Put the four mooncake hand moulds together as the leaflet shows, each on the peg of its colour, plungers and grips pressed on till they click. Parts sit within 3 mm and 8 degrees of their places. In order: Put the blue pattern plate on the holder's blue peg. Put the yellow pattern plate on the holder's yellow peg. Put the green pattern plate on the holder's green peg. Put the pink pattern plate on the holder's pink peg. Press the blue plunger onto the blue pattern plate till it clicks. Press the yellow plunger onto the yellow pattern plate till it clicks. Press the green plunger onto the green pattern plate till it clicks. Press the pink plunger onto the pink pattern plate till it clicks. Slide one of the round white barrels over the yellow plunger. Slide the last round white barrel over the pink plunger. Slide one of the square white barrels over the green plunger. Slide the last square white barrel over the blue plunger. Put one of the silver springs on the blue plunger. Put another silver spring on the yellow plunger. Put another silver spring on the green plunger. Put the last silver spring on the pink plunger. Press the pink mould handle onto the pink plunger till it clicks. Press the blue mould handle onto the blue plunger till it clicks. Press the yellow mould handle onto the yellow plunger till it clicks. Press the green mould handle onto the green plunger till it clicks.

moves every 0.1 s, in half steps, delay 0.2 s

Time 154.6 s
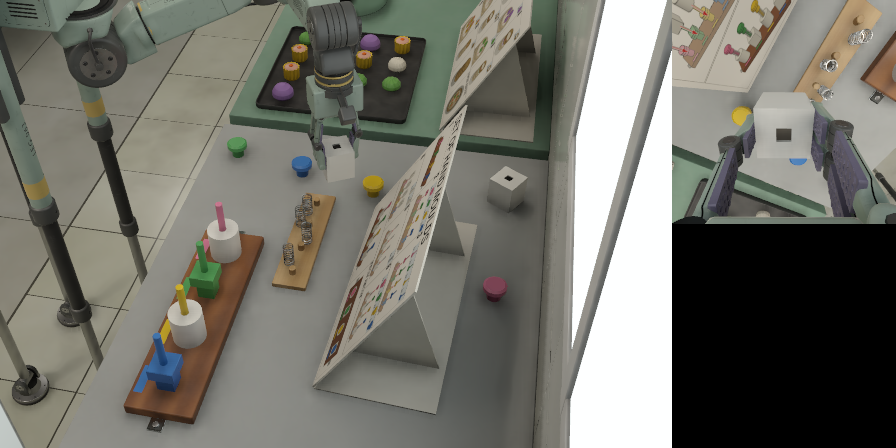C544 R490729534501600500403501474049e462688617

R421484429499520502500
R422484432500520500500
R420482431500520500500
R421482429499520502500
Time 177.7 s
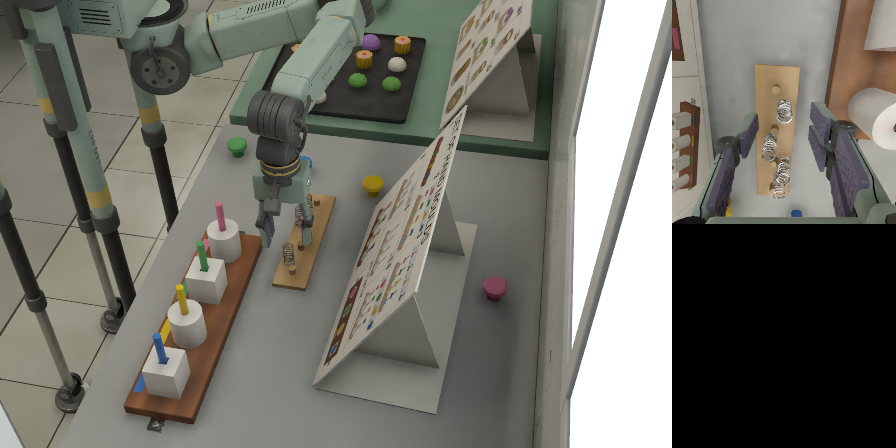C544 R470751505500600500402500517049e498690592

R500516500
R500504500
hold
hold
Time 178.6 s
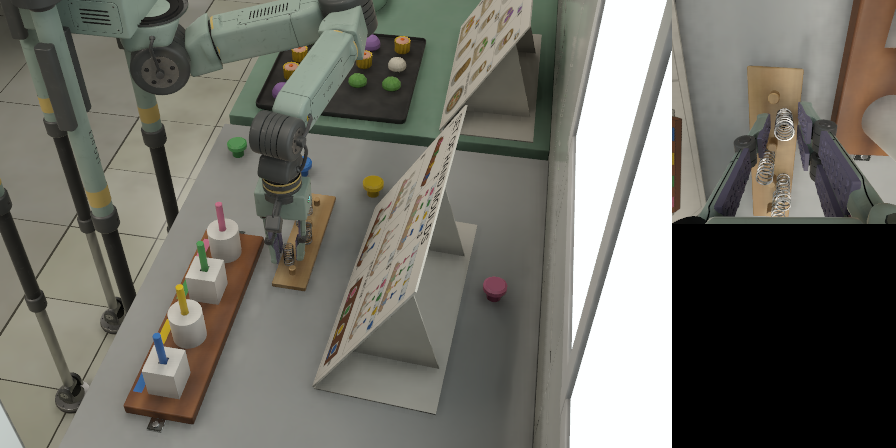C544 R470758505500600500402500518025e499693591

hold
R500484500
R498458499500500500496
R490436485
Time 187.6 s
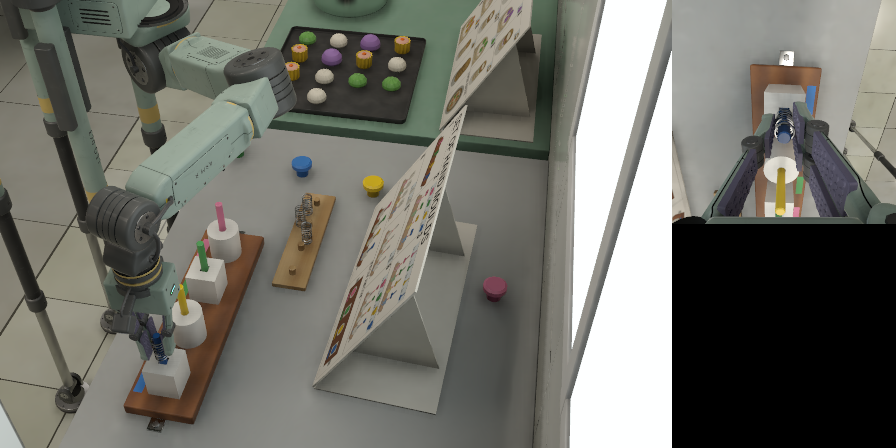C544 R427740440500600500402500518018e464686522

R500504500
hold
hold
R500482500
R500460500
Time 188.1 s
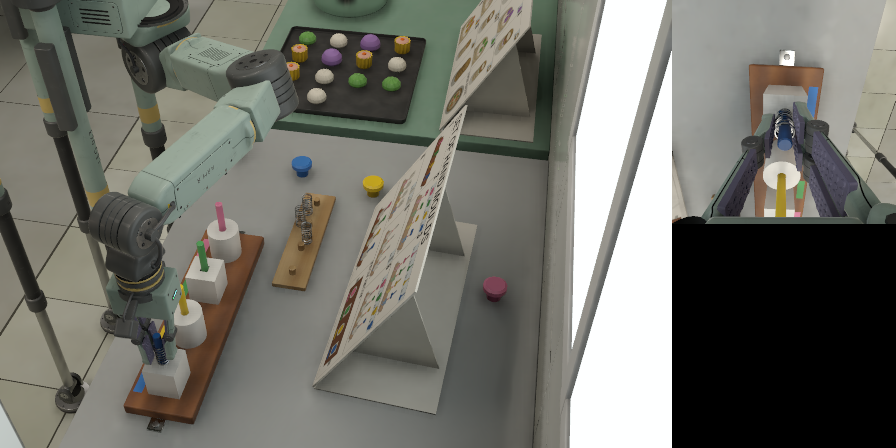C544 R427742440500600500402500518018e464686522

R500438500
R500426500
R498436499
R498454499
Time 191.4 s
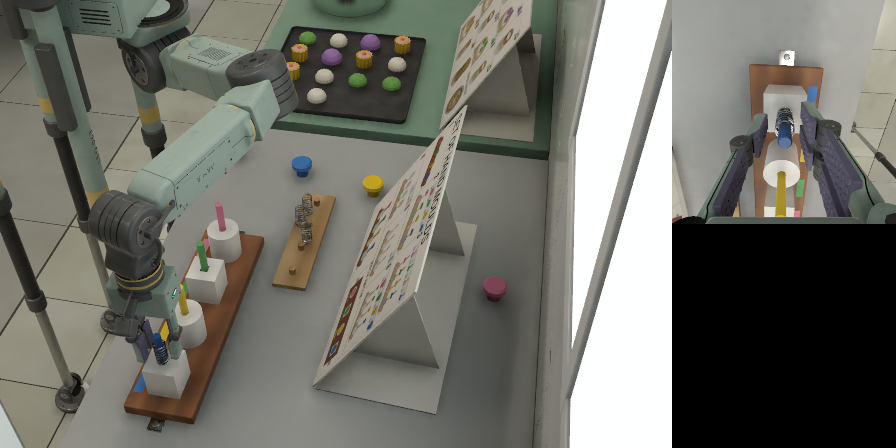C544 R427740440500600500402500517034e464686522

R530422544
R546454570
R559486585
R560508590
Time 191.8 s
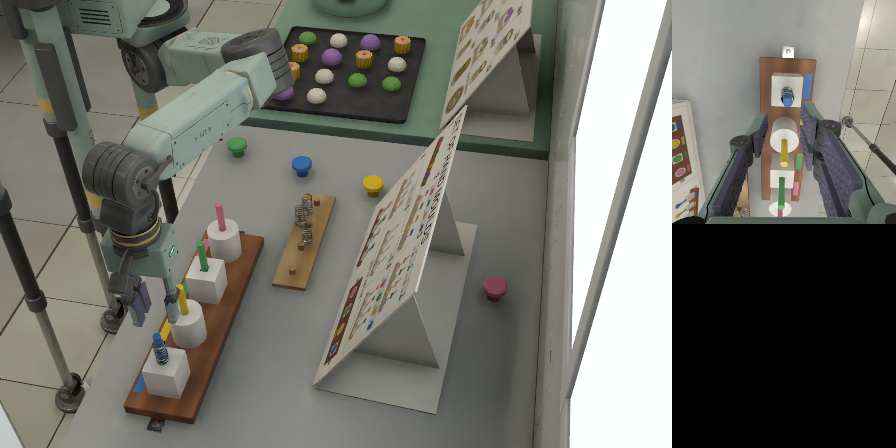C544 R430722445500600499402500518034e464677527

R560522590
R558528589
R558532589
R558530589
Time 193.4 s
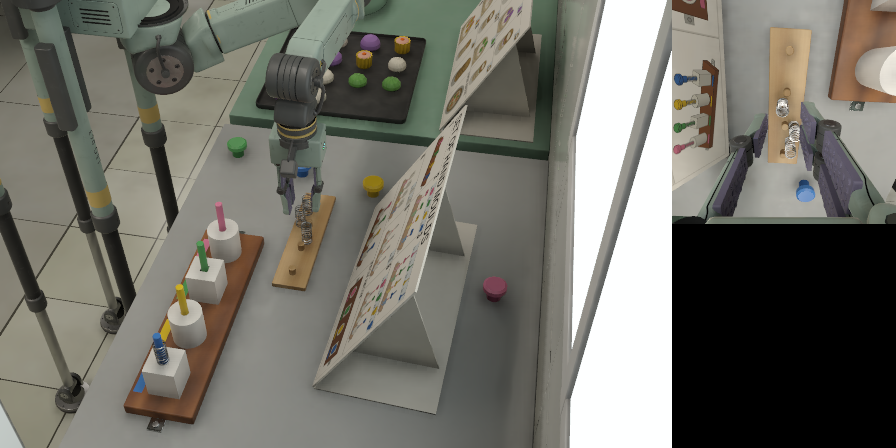C544 R477741517500600499402500518034e496688606

R500500500
hold
R500504500
R500520500
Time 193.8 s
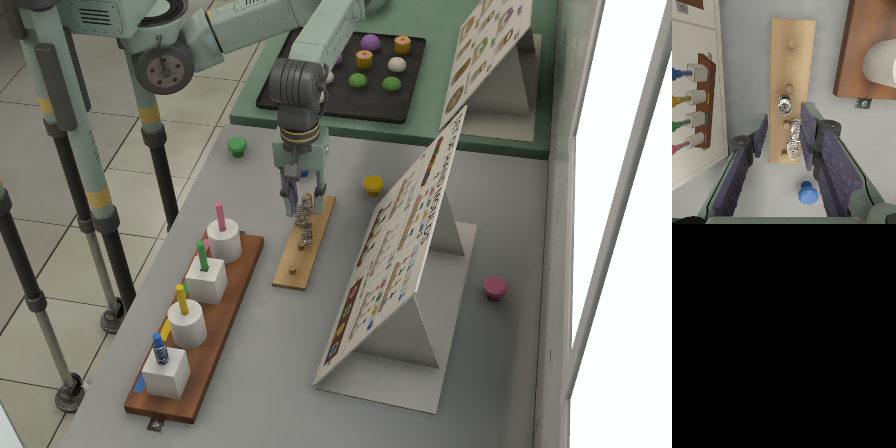C544 R478743518500600500402500518034e496689607

R500538500
R500552500500502500500
R500556500
R500548500500500500500
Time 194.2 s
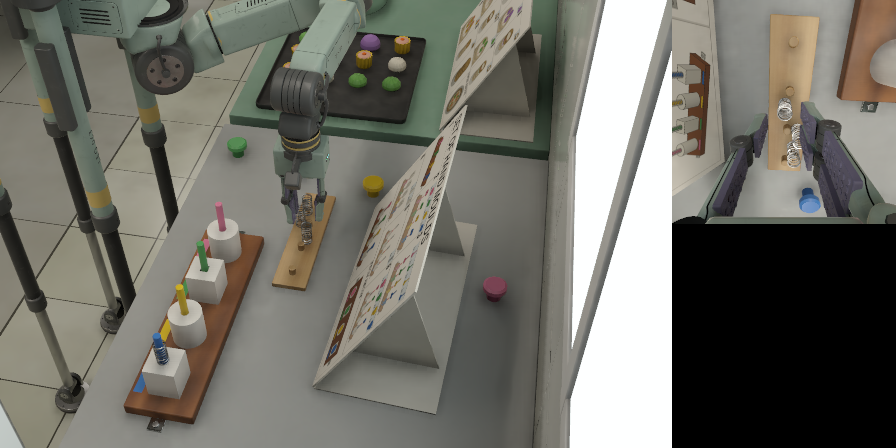C544 R478749518500600500402500518034e496691607

R500532500
R500516500e503514499
hold
R500500500
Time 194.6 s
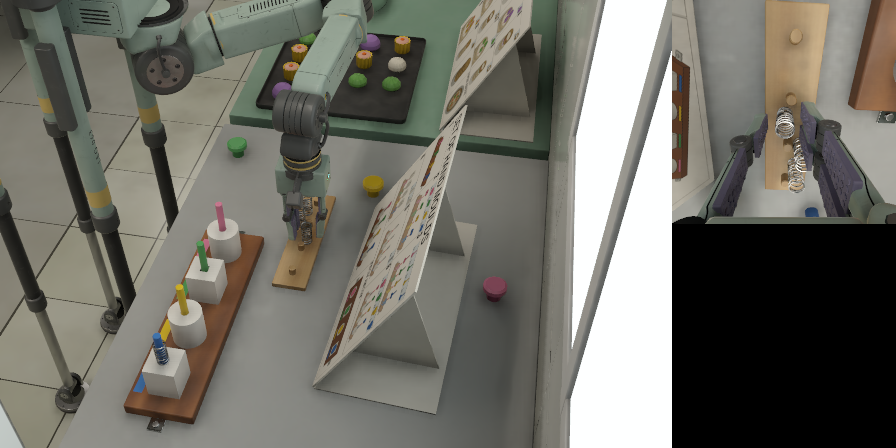C544 R478758518500600500402500518034e498696607

hold
R500500500500500500481
hold
hold
hold
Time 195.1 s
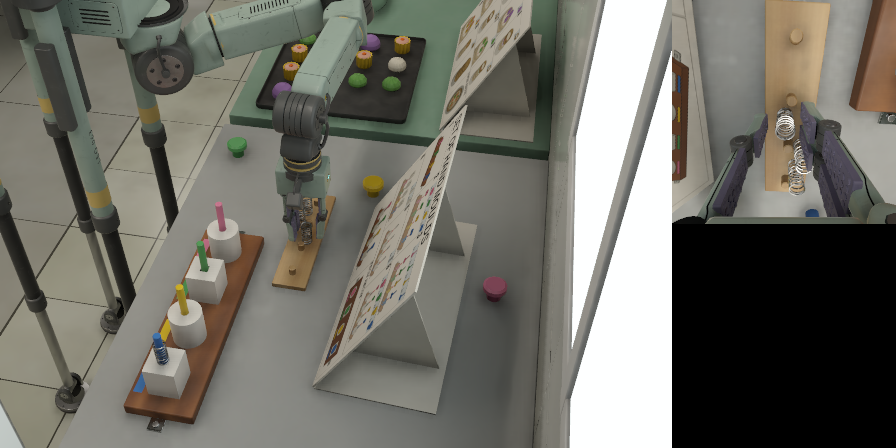C544 R478758518500600500402500518033e498697607

hold
hold
R500496500500500500496
R500474500
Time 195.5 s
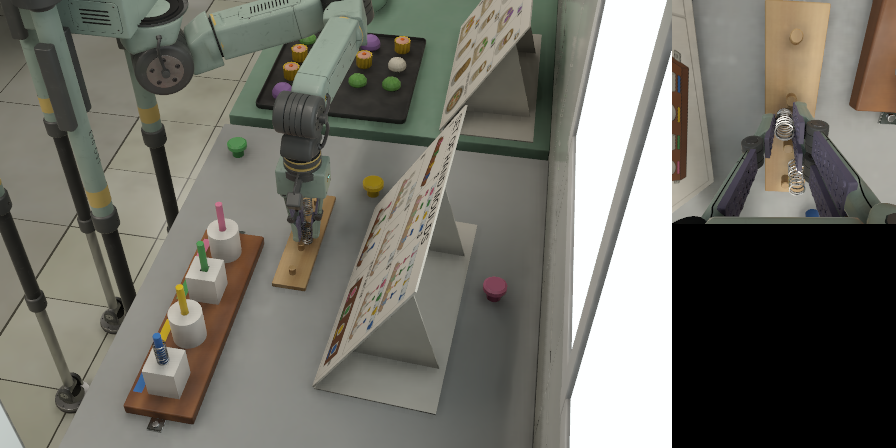C544 R478758518500600500402500518018e498697607

R496450495
R482434480
R466426460
R451434442
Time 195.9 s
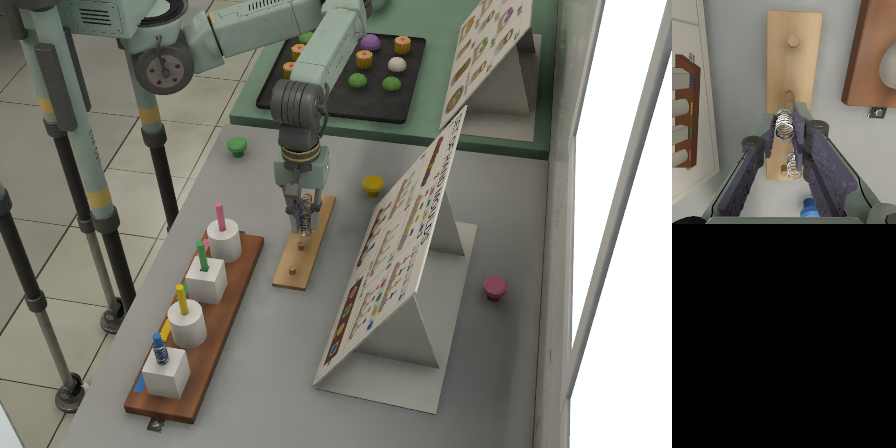C544 R477751517500600500402500518018e497694606

R443448432
R440458426
R438464425
R435468423
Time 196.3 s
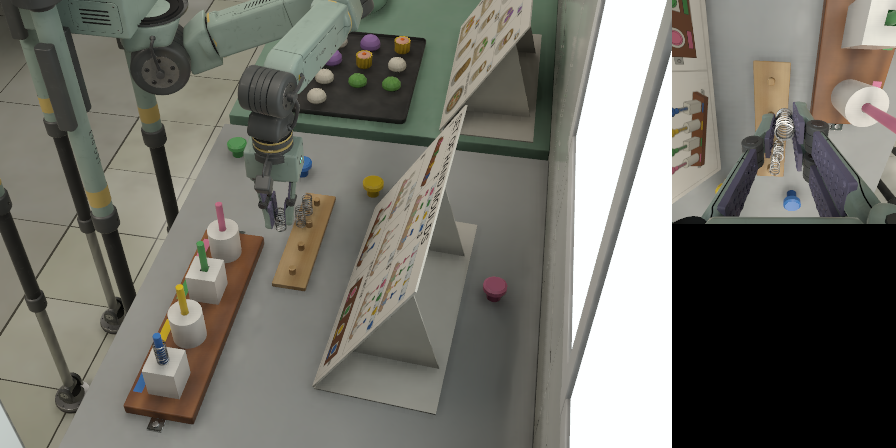C544 R466738505500600501402500518018e496685592

R435468423
R433468422
R435468423
R436470424e467504408
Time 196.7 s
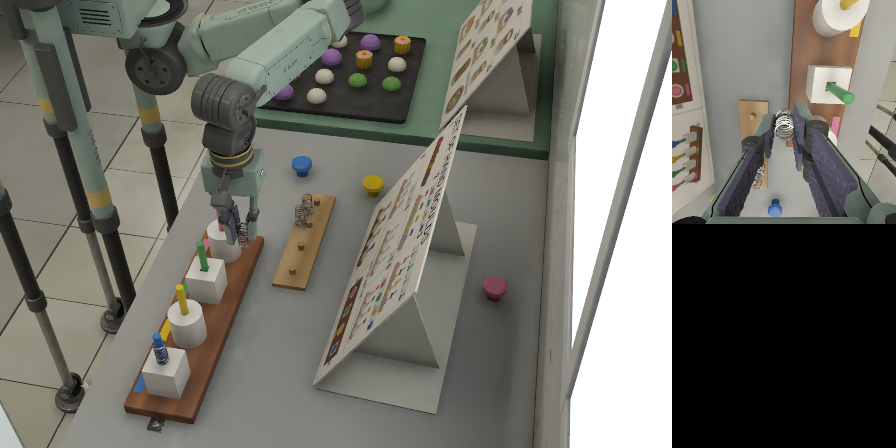C544 R453730488500600501402500518018e492679571

R438470425e465518404
R439474428e457508413
R447480437e455496431
R464494459
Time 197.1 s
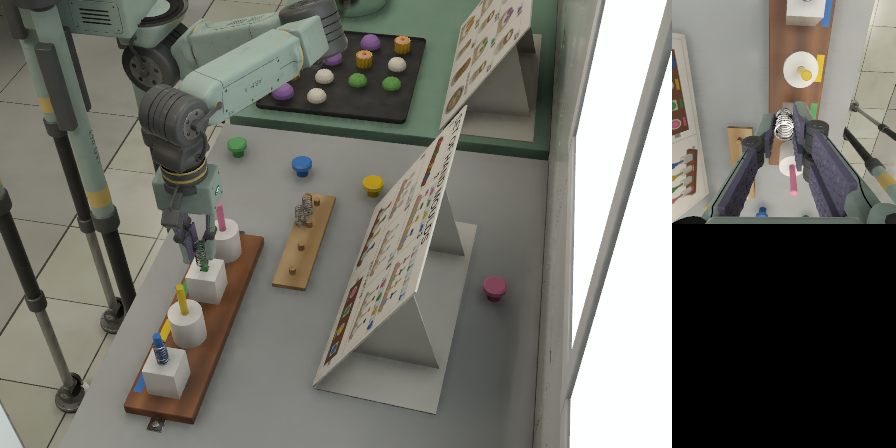C544 R439723471500600501402500518018e484678550

R483510478
R495512492
hold
hold
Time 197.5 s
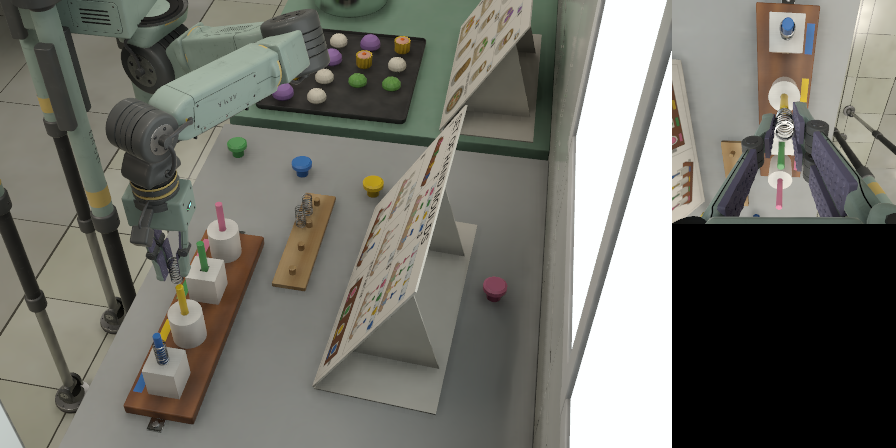C544 R432723463500600500402500518018e477678540

hold
R502510501
R503520499
R501526498
R500526500
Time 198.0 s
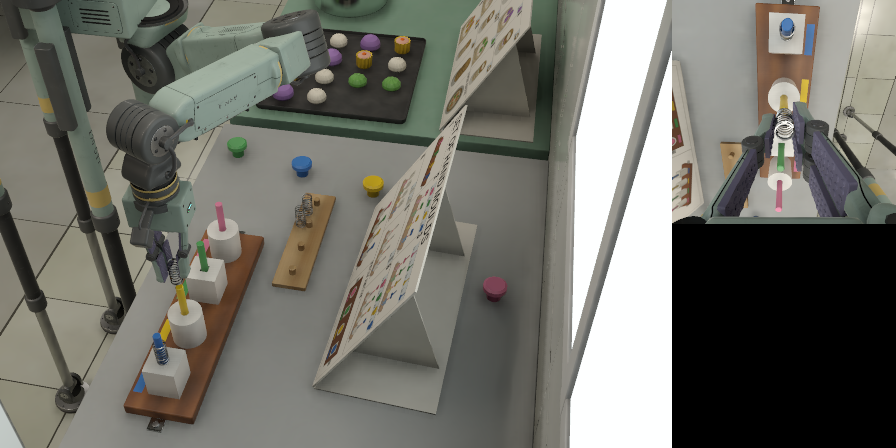C544 R432724464500600500402500518018e477679540

R500534500
R500542500
R500546500
R500544500
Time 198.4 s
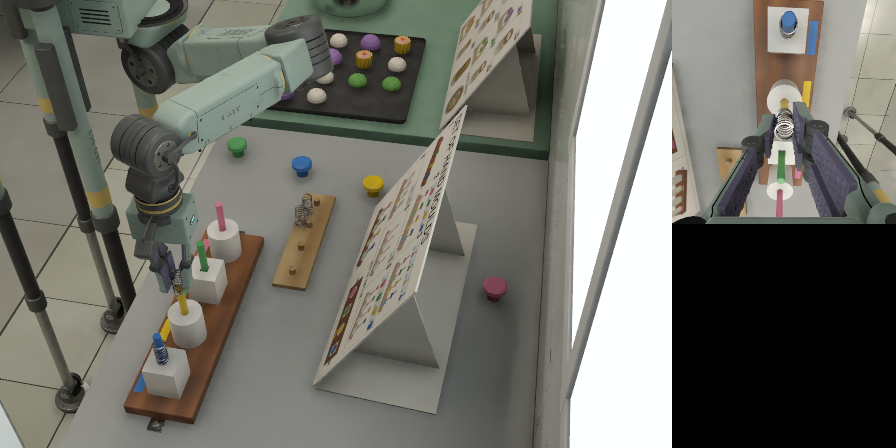C544 R432730463500600500402500518018e479682540

R500534500
R500524500
R500516500
R500508500
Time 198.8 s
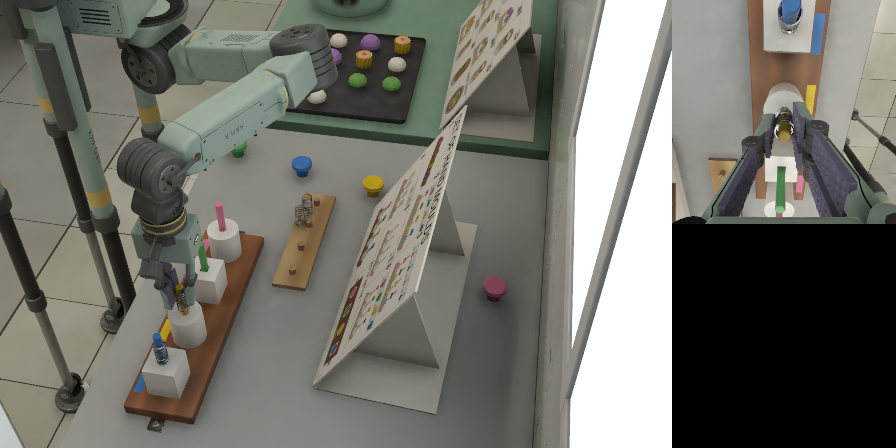C544 R432739463500600500402500518018e480685539

R500504500
hold
hold
R500502500500500500516
hold
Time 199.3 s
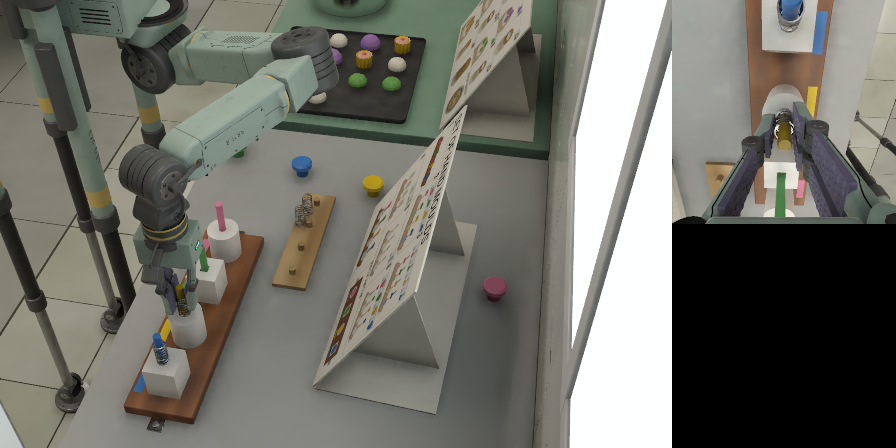C544 R432742463500600500402500518018e481686539

hold
hold
hold
hold
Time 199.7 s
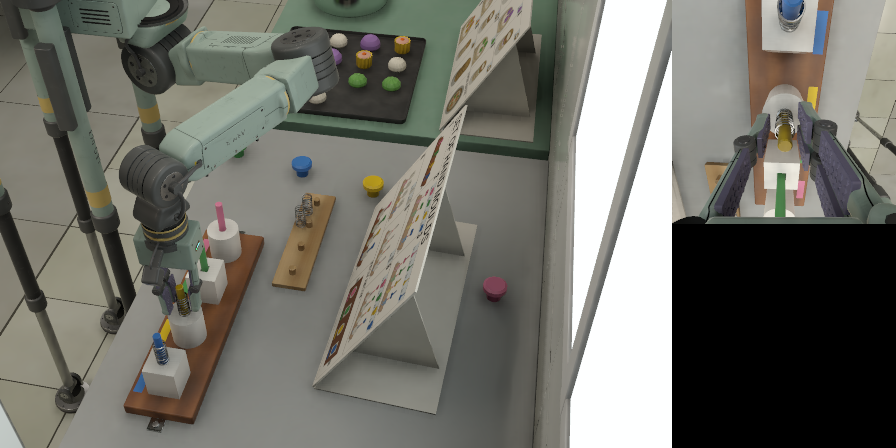C544 R432742463500600500402500518033e481687539

R500484500
R500460500
R502434504
R506412509
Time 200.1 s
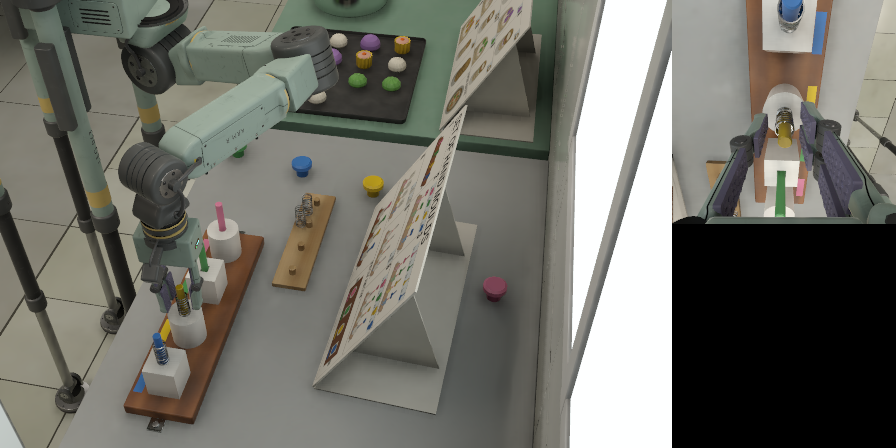C544 R432739463500600500402500518034e480686539

R518414528
R536444557
R551476578
R558502586
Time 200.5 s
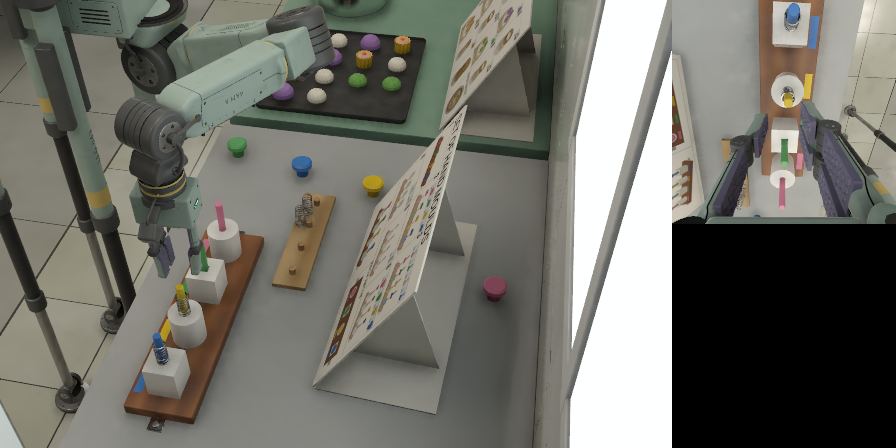C544 R435723468500600500402500518034e479678543

R558520589
R556528588e544528592
R558534586
R558534586
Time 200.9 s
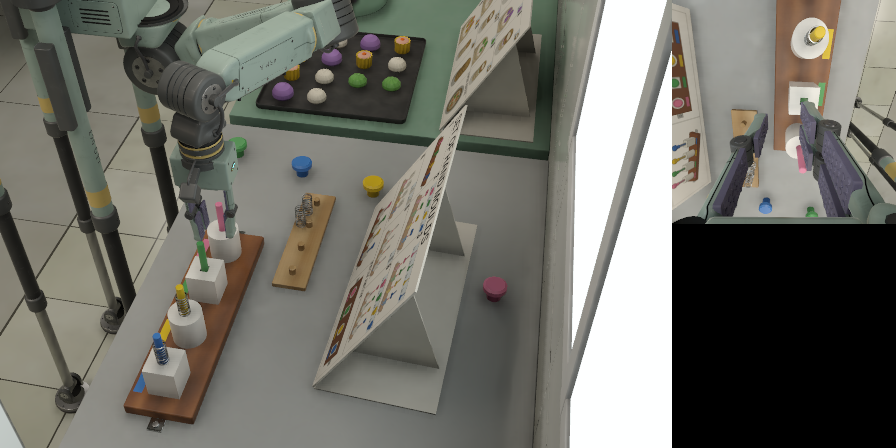C544 R447723486500600499402501518034e489678562

R556534588
R555534587
R556536585
R558534586
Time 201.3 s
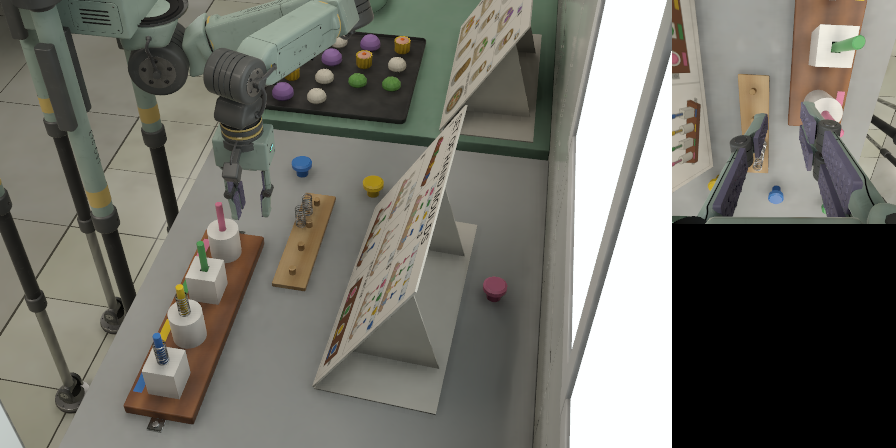C544 R459730505500600499402500518034e496685583

R555532583e488508608
R549530574e481500596
R536530557e485510571
R521530534e494520541
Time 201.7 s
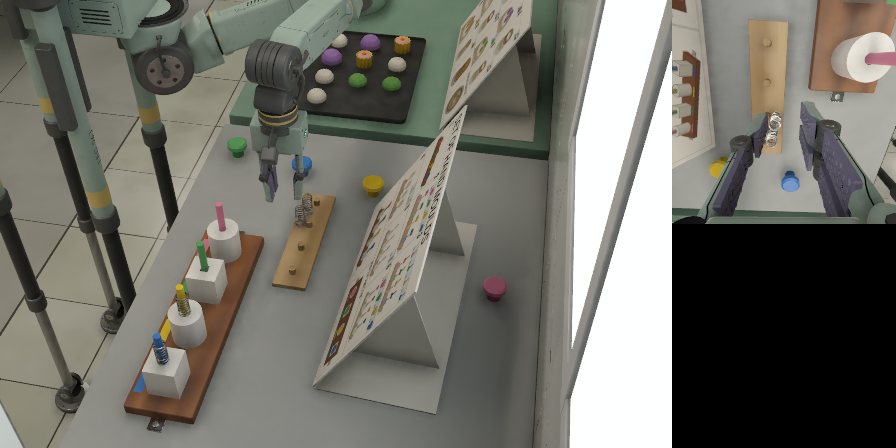C544 R471738523500600499402500518034e496691606

R510524515e498514515
hold
hold
hold
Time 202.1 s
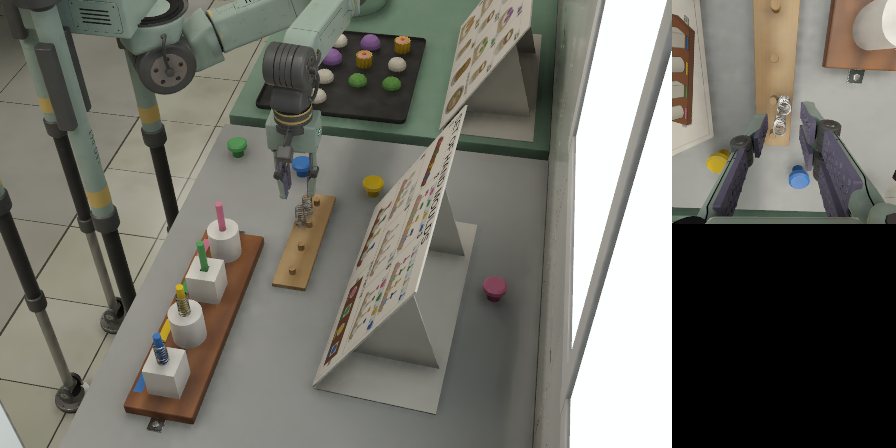C544 R475743530500600500402500518034e494694617

hold
R500520500
R501542498
R501554498
R500556500
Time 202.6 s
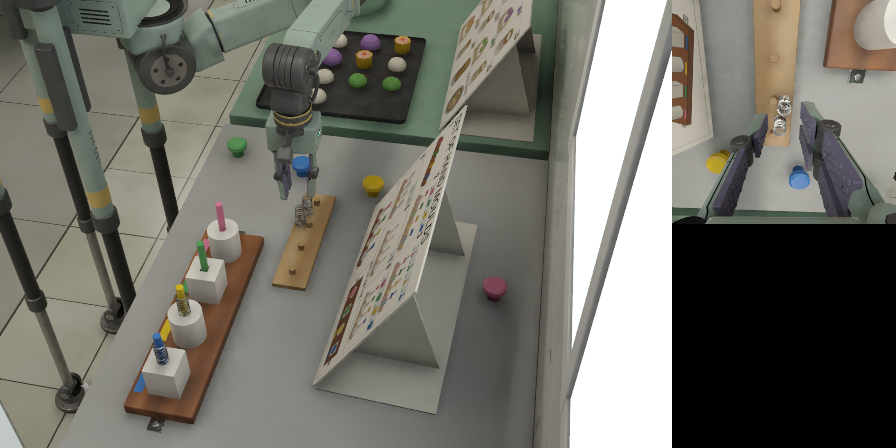C544 R475745529500600500402500518034e495694617

R499546502
R500532500
R500518500
hold
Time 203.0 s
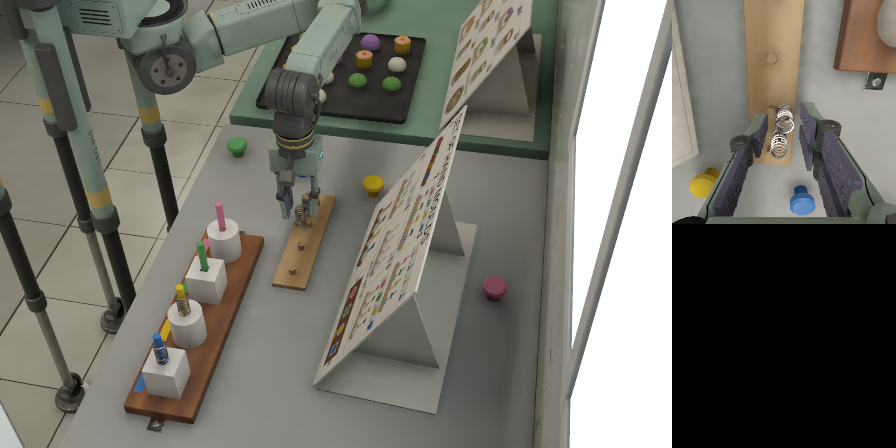C544 R475756529500600500402500518034e495700617

hold
hold
hold
R500500500500500500481
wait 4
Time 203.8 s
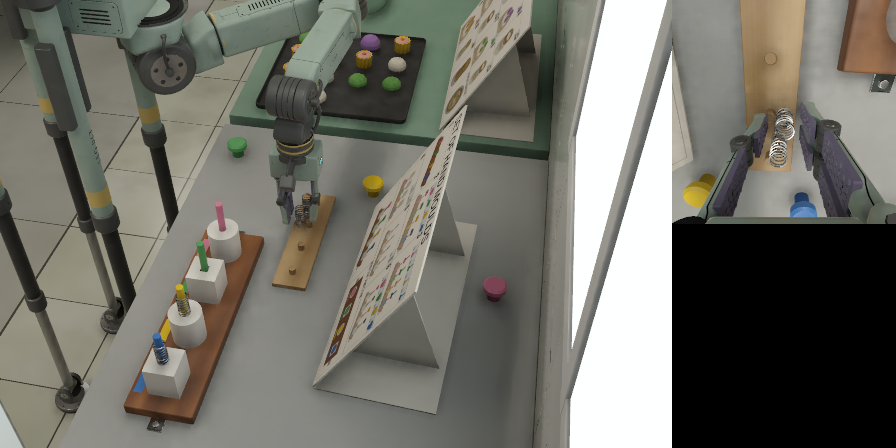C544 R475758529500600500402500518034e496701617

hold
hold
hold
R500496500
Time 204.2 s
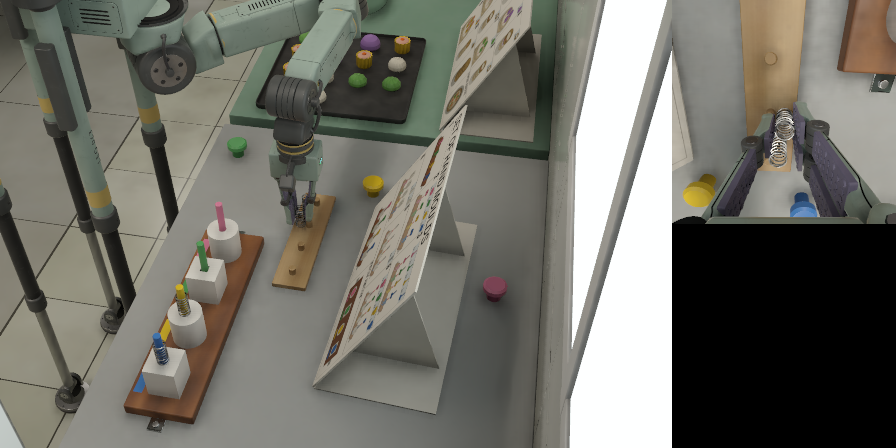C544 R475758529500600500402500518018e496701617

R500474500500500500496
R498450496
R485432482
R468426464
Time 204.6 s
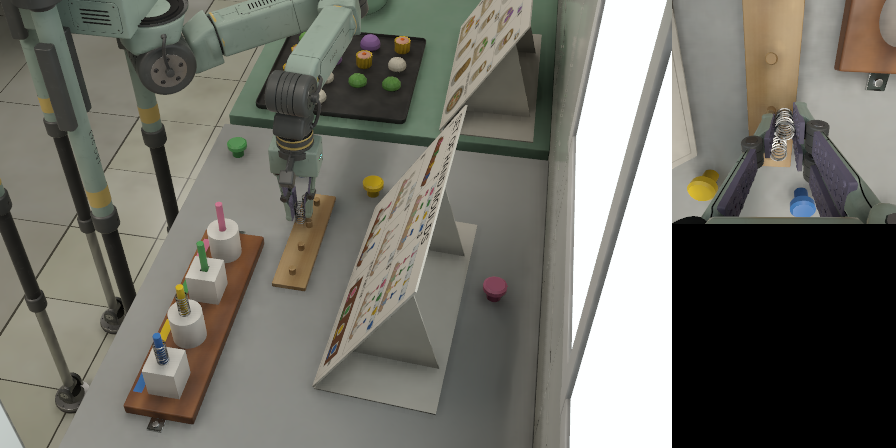C544 R475754529500600500402500518018e495700617

R454432449
R445440436
R441450431
R438458429
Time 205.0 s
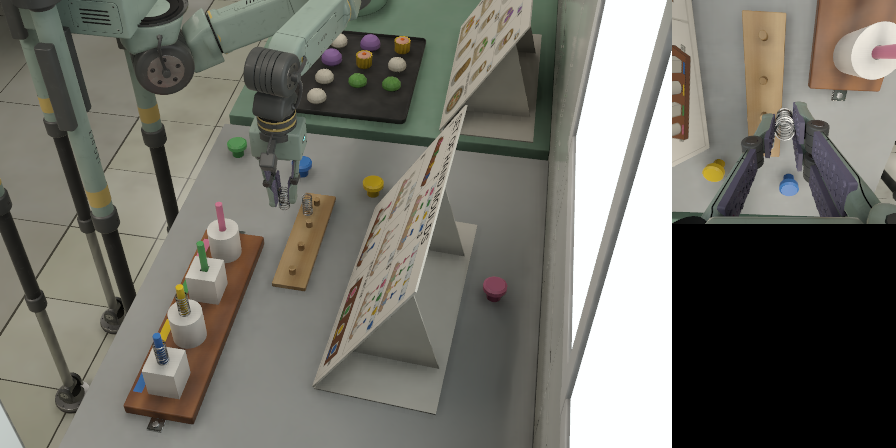C544 R467740521500600500402500518018e496690608

R436460428
R438462429
R438464429
R438464429e476480408
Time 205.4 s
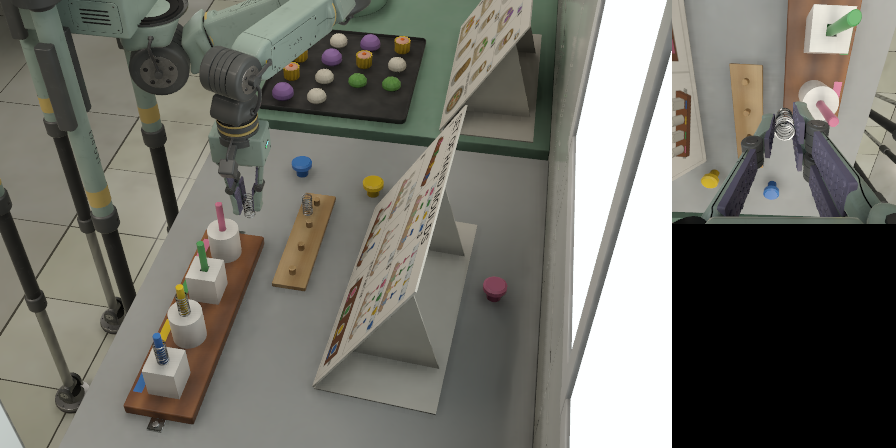C544 R454730505500600501402500518018e495680588

R440466433e482504407
R448474443e483512417
R466494463
R484510481
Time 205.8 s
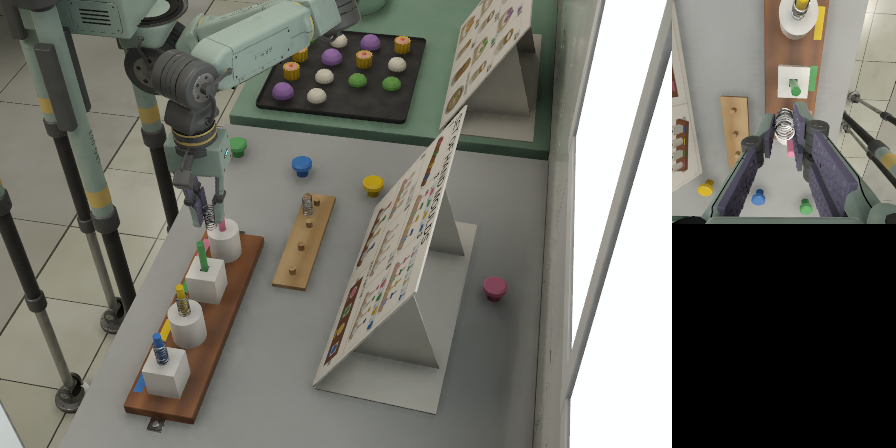C544 R441722491500600500402500518018e490677567

R497512493
hold
hold
hold
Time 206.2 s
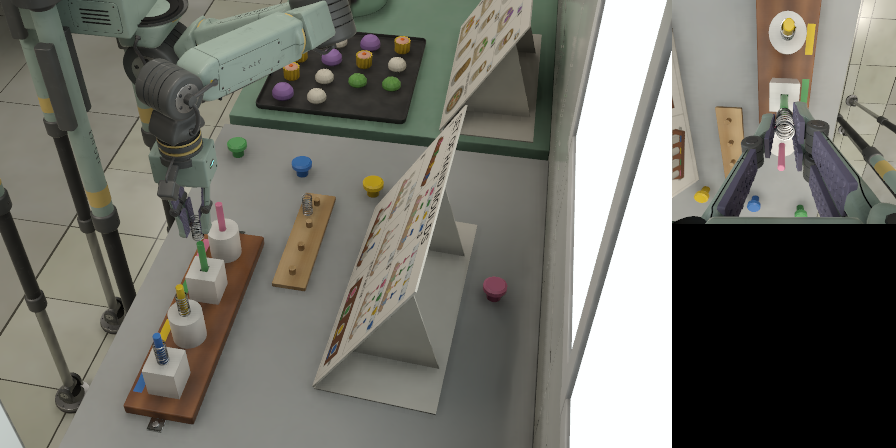C544 R437723487500600500402500518018e488678560

R500510500
R500518500
R500524500
R502526501
R502534501
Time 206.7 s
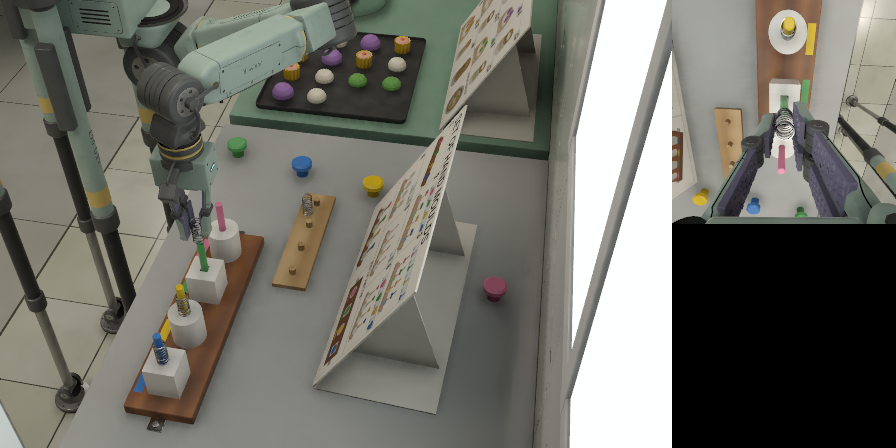C544 R437725487500600500402500518018e488678560

R500542500
R500544500
R500544500
R500536500
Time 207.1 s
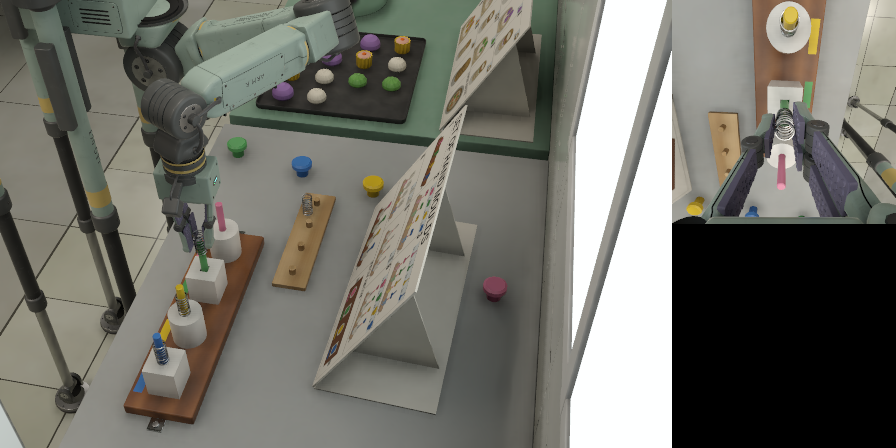C544 R437733487500600500402500518018e490681560

R500524500
R500514500
R500510500
hold
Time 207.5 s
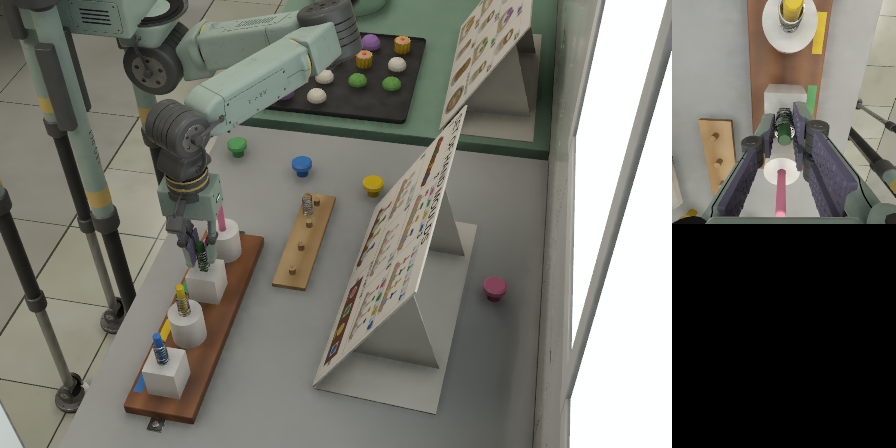C544 R437740487500600500402500518018e491685559

hold
R500500500500500500516
hold
hold
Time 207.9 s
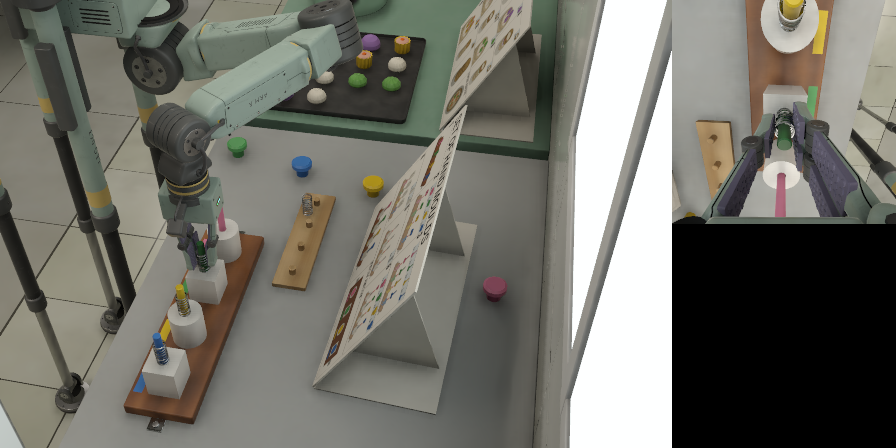C544 R437742487500600500402500518018e491685559

hold
hold
hold
R500496500
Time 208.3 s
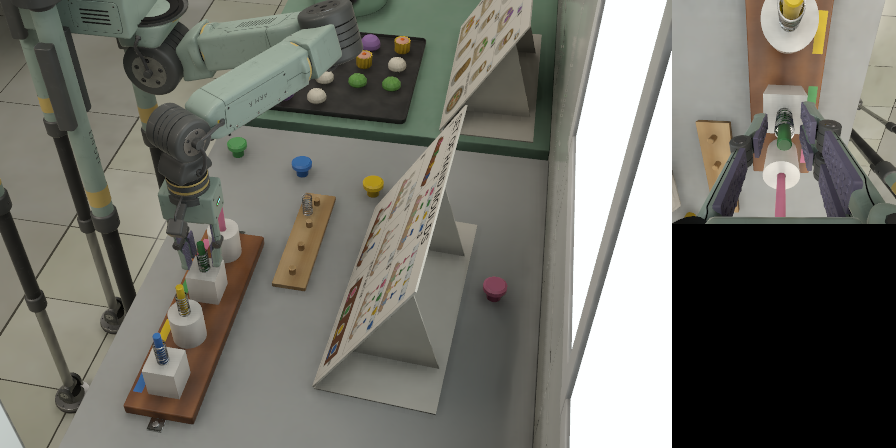C544 R437742487500600500402500518034e491685559

R500474500
R502448501
R504424505
R509412512
